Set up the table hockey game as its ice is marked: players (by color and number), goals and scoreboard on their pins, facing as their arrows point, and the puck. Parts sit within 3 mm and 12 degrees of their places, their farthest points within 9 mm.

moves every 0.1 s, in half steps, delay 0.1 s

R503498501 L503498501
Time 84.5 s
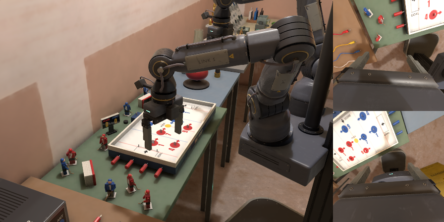C529 R552613570500600500571500571110e629543581 L497635448500600500571500571110e573557437

B502501505
B508505517
B517511533
B525516549
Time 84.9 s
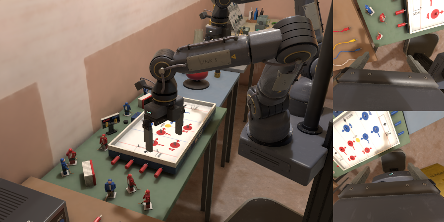C529 R549612568500600500568500573110e626543582 L498634444500600500568500573110e573557436

B529520559
B532522566
B533523570
B532522567
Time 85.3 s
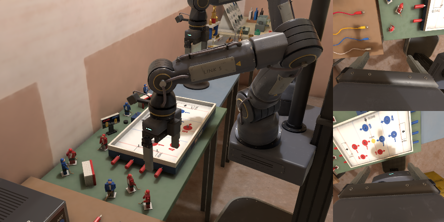C529 R525613555500600500554500584110e601543582 L497635424500600500554500584110e573557430

B529520560
B523516548
B516510534
B509505518
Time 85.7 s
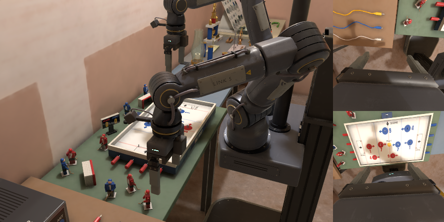C529 R506613539500600500540500592110e575543579 L500635405500600500540500592110e574557423

hold
hold
R503500501
hold
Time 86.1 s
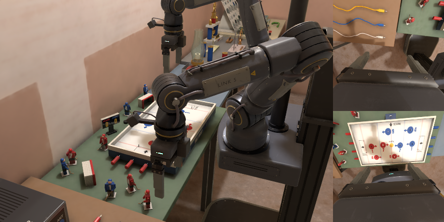C529 R505613537500600500538500593110e571543578 L501634404500600500538500593110e575557422

hold
hold
hold
R503494515 L498502511500502500460
R503490534 L492506524500504500460
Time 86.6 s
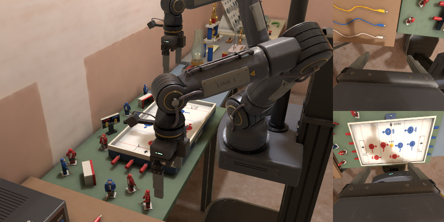C529 R505613537500600500538500593110e571543578 L501635403500600500538500593110e575557422

R503486565 L482518545500516500460
R502484593500498500500 L475534563500534500500
R501482613 L467546577500554500460
R501480627500496500500 L461556586501568502460
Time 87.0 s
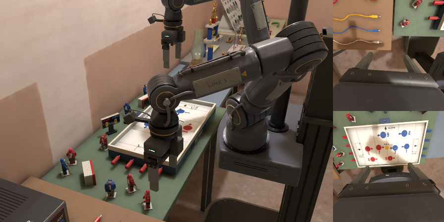C529 R505610550500600500538500593110e575542583 L497639412501600500549500587083e571557422

R502480633 L461564589501576502466e444536460
R502482633500496500500 L463572585499576503500e436548454
R503484630 L470578570499570503500
R504486632500496500500 L477582556500562500500
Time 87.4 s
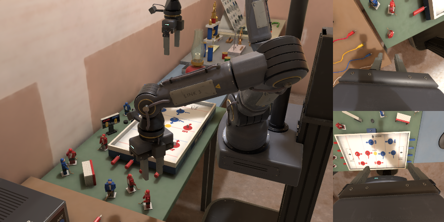C529 R504606577500600499535500594110e581542592 L489653430500600500586500550034e559564414

R503488635501496502500 L487576535500542500500
R502494633503496501500 L493562519501522502500
R502502626 L500540507
R502512621500498500500 L501526502
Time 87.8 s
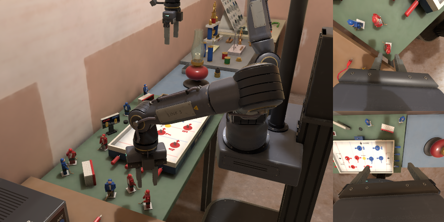C529 R505604605500600500532500595110e583543598 L485669438500600500598500520034e548575407

R502524597500498500500 L502512499498500501500
R503534573
R502534539
R502526518
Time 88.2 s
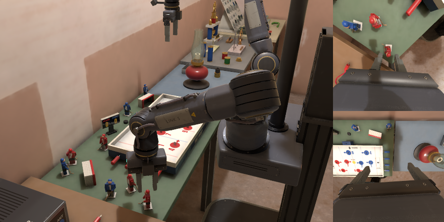C529 R505609626500600500531500595110e579546603 L485673438500600500598500519034e547578406

R503514505
hold
hold
hold
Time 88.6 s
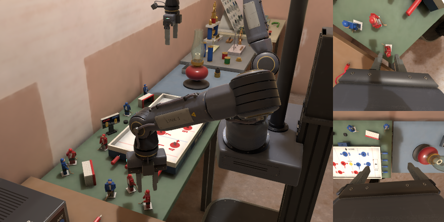C529 R505613628500600500531500595110e579547603 L485673438500600500598500519034e547577406

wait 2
L503498501
R504498499 L506498501
hold
R503498501 L503498501
hold
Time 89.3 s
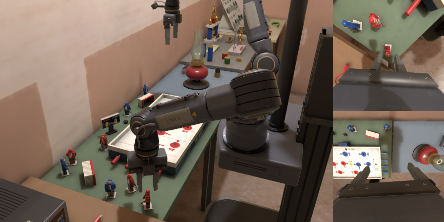C529 R505613628500600500531500595110e579547603 L485673438500600500598500519034e547577406

hold
L502508499
L503520498
L503528501
L503528501
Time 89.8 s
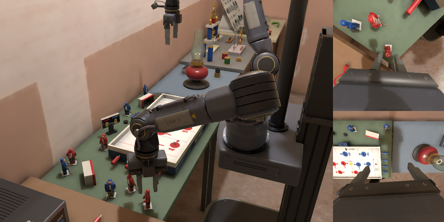C529 R505613628500600500531500595110e579547603 L485675438500600500598500519034e546579406

L503522501
L503514501500500500466
hold
hold
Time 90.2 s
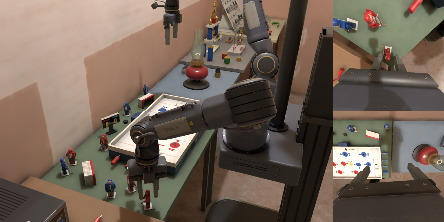C529 R505613628500600500531500595110e579547603 L485680438500600500598500519034e544582404

hold
hold
hold
L503496501
L501484502
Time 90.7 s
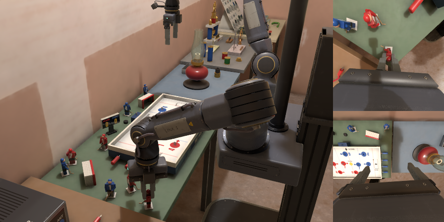C529 R505613628500600500531500595110e579547603 L485680438500600500598500519013e544582404

L504468507
L513452530500506500500
L523444559500518500500
L531446590500538500500
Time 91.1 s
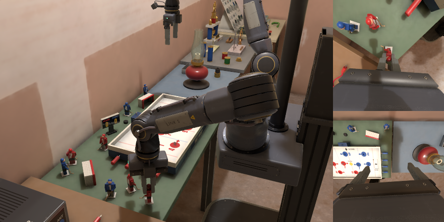C529 R505613628500600500531500595110e579547603 L486674441500600500598500517013e546578406

L540454610500558500500
L544460620500576500500
L544466620502584499500
L543472623502588499500
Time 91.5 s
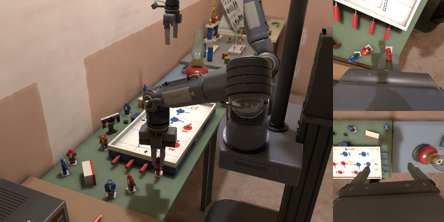C529 R505613628500600500531500595110e579547603 L494664462499600499597500478013e543571412

L543474623502586499500
L544476624502586499500
L543478618500584500500
L533484593500566500500
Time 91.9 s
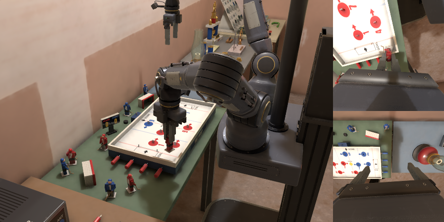C529 R505613628500600500531500595110e579547603 L503658488500600500565500424013e526573419

L523488564502544499500
L517492544502532499500
L515494540502530499500e436556526
L512494535500524500500e420594517
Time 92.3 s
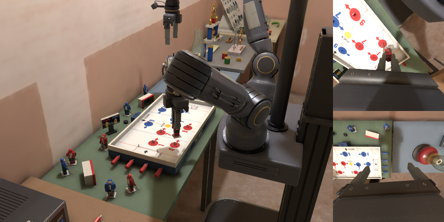C529 R505613628500600500531500595110e579547603 L508656504500600500531500405013e511575429

Le447572511
L502498503
hold
L503500501
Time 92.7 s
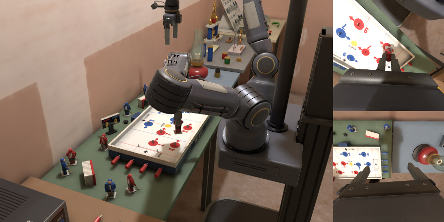C529 R505613628500600500531500595110e579547603 L510655508500600500521500402013e501588432

hold
hold
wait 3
L502498499
L502496499
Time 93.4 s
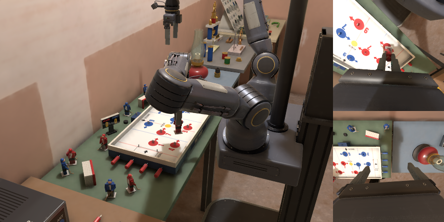C529 R505613628500600500531500595110e579547603 L510655509500600500521500402013e501587432

L499490498
L495484496e512486492
L491476494e521476491
L490468492500498500500e527470489
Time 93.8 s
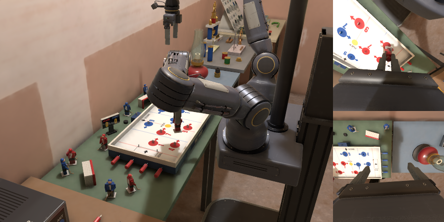C529 R505613628500600500531500595110e579547603 L509653508500600500521500402013e502586431

L490462492e529466490
L490456492e535458491
L492454491e542452494
L493450493e548446497
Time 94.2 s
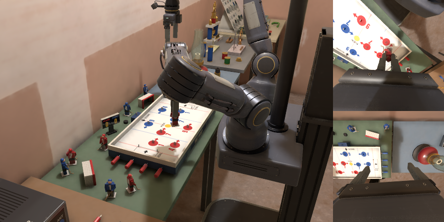C529 R505613628500600500531500595110e579547603 L506645506500600500522500402013e509579429

L496450493500502500500e554444502
L498450497500504500500e559440509
L500452500500506500500e563436515
L502456503500508500500e567436525
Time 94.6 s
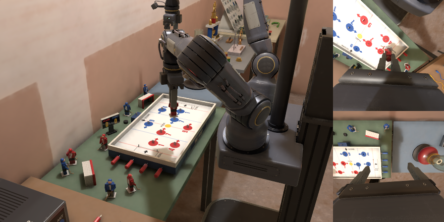C529 R505613628500600500531500595110e579547603 L505634505500600500520500402013e520566429

L506460506500508500500e572436532
L507464507500508500500e575436541
L508472509500508500500e575440548
L508478509500506500500e579446558
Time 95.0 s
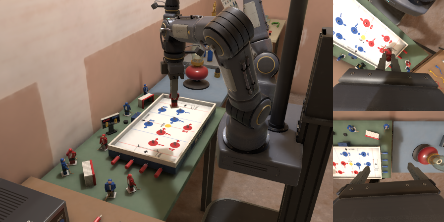C529 R505613628500600500531500595110e579547603 L506626507500600500514500401013e536553436

L507484507500504500500e582450565
L506488508501504502500e570462562
L506488508501506502500e540478538
L507488510500508500500e514492517
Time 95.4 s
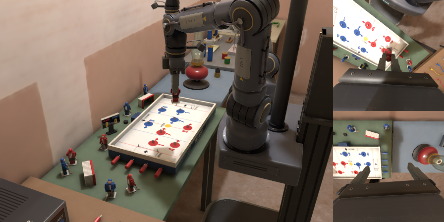C529 R505613629500600500531500595110e579547603 L507623509500600500510500401013e552542449

L510486515502510499500e505498511
L511488519500510500500e504496517
L515488526500514500500e503492522
L516494530500514500500e501492526
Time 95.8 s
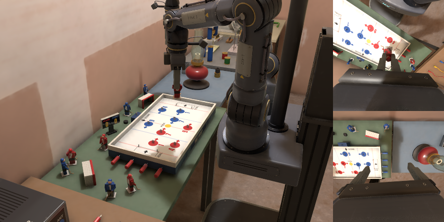C529 R505613628500600500531500595110e579547603 L508621513500600500503500400013e554541452

L517500537500518500500e498492530
L518506541500518500500e496494534
L519512543502520499500e493494536
L520518544502520499500e491494537
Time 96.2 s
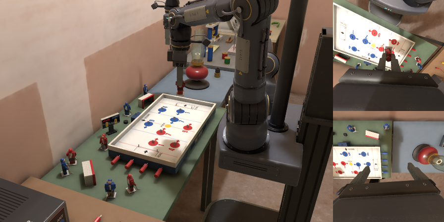C529 R505613629500600500531500595110e579547603 L512621521500600499490499400013e554539458

L518526545501520502500e488494539
L519532543501518502500e485496542
L519536540500518500500e483498540
L521538539502518499500e482500541
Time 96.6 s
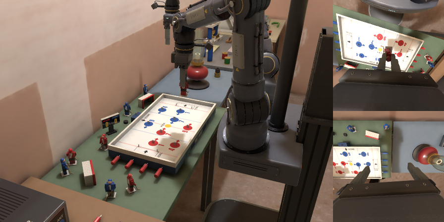C529 R505613629500600500531500595110e579547603 L515627531500600500476500403013e551538467

L519538535502516499500e481502539
L518536531500514500500e481502537
L519536528500512500500e483504536
L517532522501510502500e486504529
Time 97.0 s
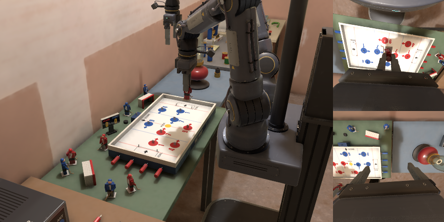C529 R505613629500600500531500595110e579547603 L519636538500600499465500406013e548538475

L513524516501508502500
L509514511502506499500
hold
L503500501
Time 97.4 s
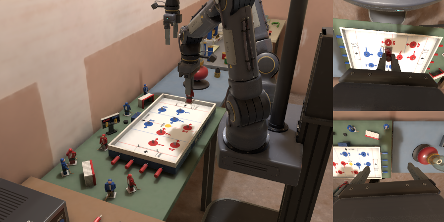C529 R505613629500600500531500595110e579547603 L522641542500600500459500409013e545539481

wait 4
L502500496
L501500494
hold
hold
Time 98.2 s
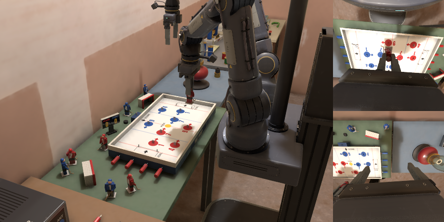C529 R505613629500600500531500595110e579547603 L522641542500600500460500409013e545539481

hold
L502516499
L502536499
L502560499
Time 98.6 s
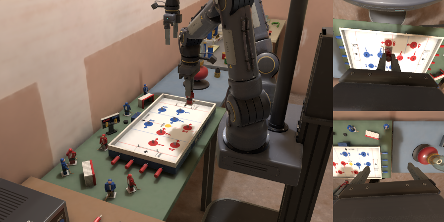C529 R505613629500600500531500595110e579547603 L522643541500600500460500409013e545539481

L502574499
L502578499
L501570497
L502550499
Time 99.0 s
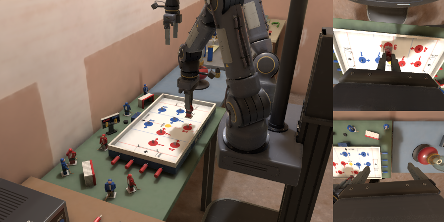C529 R505613629500600500531500595110e579547603 L522659542501600500460500409013e541541491

L502532499
L502516499
L501508497
hold
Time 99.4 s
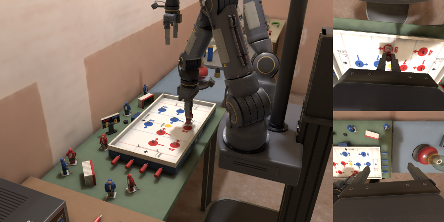C529 R505613629500600500531500595110e579547603 L522665542500600500460500409013e538544498

hold
L502500499
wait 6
L500500500
L497500502
L497502502
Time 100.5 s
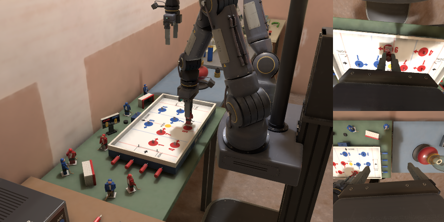C529 R505613629500600500531500595110e579547603 L521666542500600500460500409013e537544498

L500504500
L501506497
L501510497
L502518499
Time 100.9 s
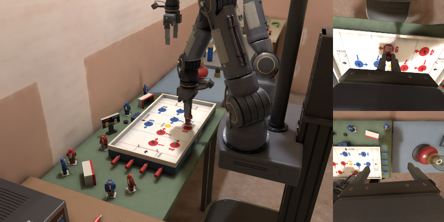C529 R505613629500600500531500595110e579547603 L521667542500600500460500409013e537544499

L502524499
L501520497
hold
hold
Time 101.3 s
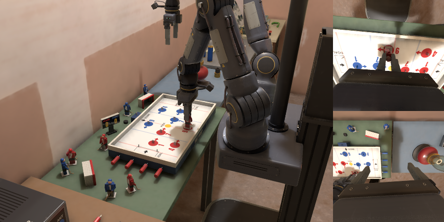C529 R505613629500600500531500595110e579547603 L521670542501600500460500409013e535546502

hold
L502508499
L502510499
L501506497
L501502497500500500517
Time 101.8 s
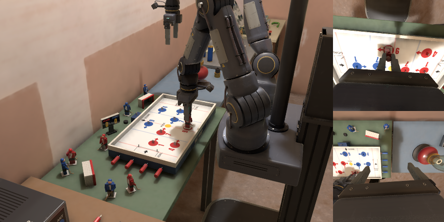C529 R505613629500600500531500595110e579547603 L521670542500600500460500409013e535546503

L501500497
hold
hold
hold
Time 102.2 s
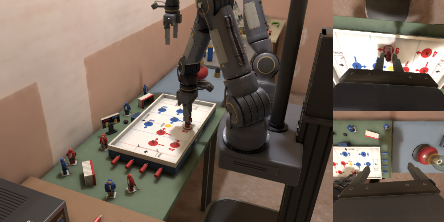C529 R505613629500600500531500595110e579547603 L521671542500600500460500409030e535546502

hold
L503496498
L502484499
L501468497e517486479
L492452484500496500500
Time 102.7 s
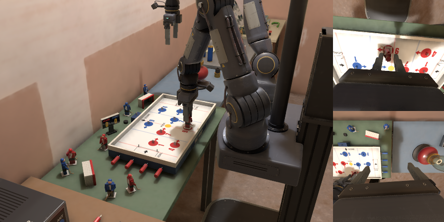C529 R505613629500600500531500595110e579547603 L521669542500600500460500409030e536545501

L480444463500486500504
L462450432500462500500
L445466407500438500500
L439482394498416501500
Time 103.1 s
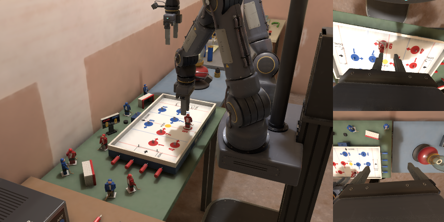C529 R505613629500600500531500595110e579547603 L516659535500600500472500404031e540541489

L441492397498406501500
L441498397498400501500e507498467
L438502397500396500500e502500474
L438504397500398500500e496502483
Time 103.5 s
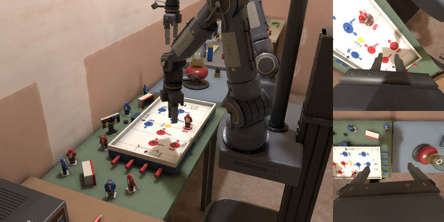C529 R505613629500600500531500595110e579547603 L503657513500600500537500407034e541540476

L441504400498400501500e488502493
L441506397498398501500e481504501
L443510401498400501500
L439514399498398501500
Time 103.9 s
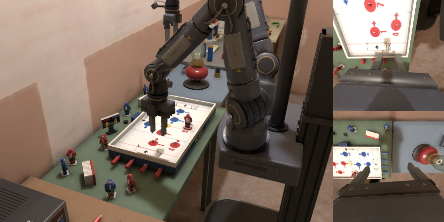C529 R505613628500600500531500595110e579547603 L490658491500600501591500458034e539540473

L441516400498402501500
L442522399498410501500
L444528402500422500500e429534516
L453540418500446500500
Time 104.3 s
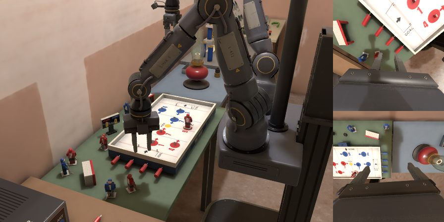C529 R505613628500600500531500595110e579547603 L478661470500600500596500529034e529544476

L468546445498474501500
L483540471
L496528491
L502514499
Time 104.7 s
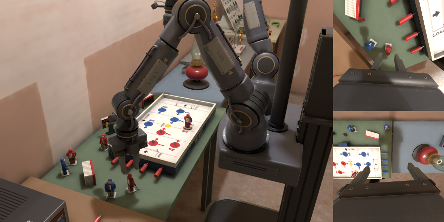C529 R505613628500600500531500595110e579547603 L470670457501600500585500553034e516552477

L503504501
L501500502
hold
hold
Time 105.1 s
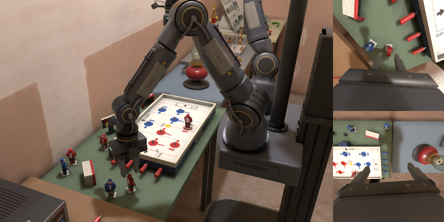C529 R505613628500600500531500595110e579547603 L470673457500600500585500553034e514553477

hold
hold
L503510501
L504522499500502500500
L504528499
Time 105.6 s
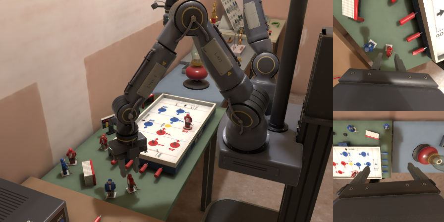C529 R505613628500600500531500595110e579547603 L470673457500600500585500553034e514553477

L503528501
L503522501
L503514501501502502466
hold
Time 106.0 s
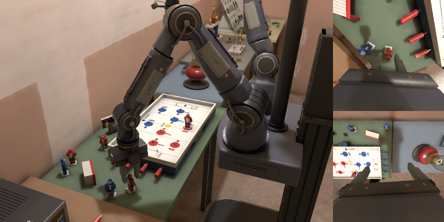C529 R505613628500600500531500595110e579547603 L470679457500600500585500552034e510556476

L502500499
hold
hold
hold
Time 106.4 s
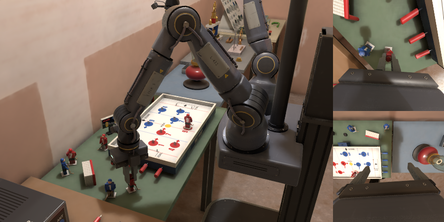C529 R505613628500600500531500595110e579547603 L470680457500600500586500551013e510556475

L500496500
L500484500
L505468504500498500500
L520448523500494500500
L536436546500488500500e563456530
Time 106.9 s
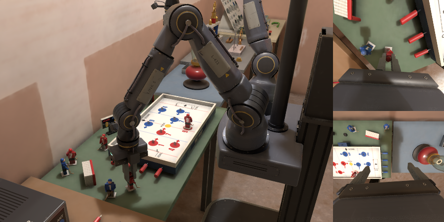C529 R505613628500600500531500595110e579547603 L470677457500600500586500552013e512554476

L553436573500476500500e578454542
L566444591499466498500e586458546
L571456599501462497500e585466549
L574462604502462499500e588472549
